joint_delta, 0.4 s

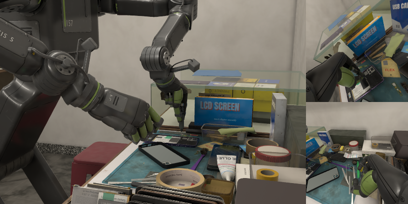R joints 106 86 -146 124 32 -6 91, 370 -243 135, 0 65 -76, 100 0 0, 16, tips 17 25 107, 17 69 108, 6 44 74, -10 40 66, -21 39 59. L joints 87 6 -121 102 -103 101 3, 384 91 85, 9 4 -100, -14 -99 -6, 1, tips 17 -34 124, 16 -56 126, 6 -45 62, -10 -44 55, -20 -38 54. Torso joints 449. Base. Camera 609 -901 349, -29 93 -21, 95 30 -1

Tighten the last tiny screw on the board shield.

R500500500500501500500501t500499500i500501500m500500499l500500500 L508503482529464483465499t501482494i504519492r500500500l501500500 B500500500
